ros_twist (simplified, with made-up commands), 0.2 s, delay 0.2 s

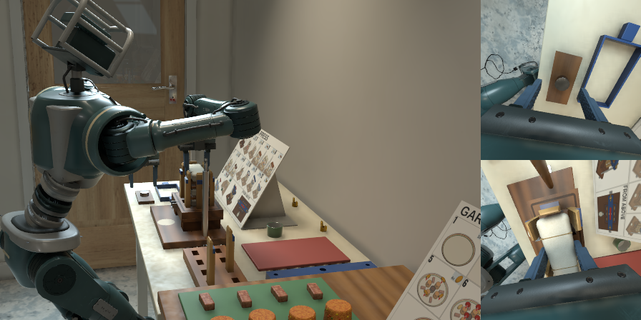R 356 -112 184, 0 -1 -100, 93 -38 1, 50. L 347 219 59, 0 0 -100, 93 -37 0, 72. Base. Camera -561 -1476 658, 60 76 -26, 79 -62 3

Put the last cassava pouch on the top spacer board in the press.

right_twist: {linear: {x: 0.000, y: -0.001, z: -0.012}, angular: {x: 0.00, y: 0.00, z: 0.00}}
right_gripper: {position: 0.042}
left_twist: {linear: {x: 0.000, y: 0.000, z: 0.000}, angular: {x: 0.00, y: 0.00, z: 0.00}}
left_gripper: {position: 0.072}
cmd_vel: {linear: {x: 0.000, y: 0.000}, angular: {z: 0.00}}
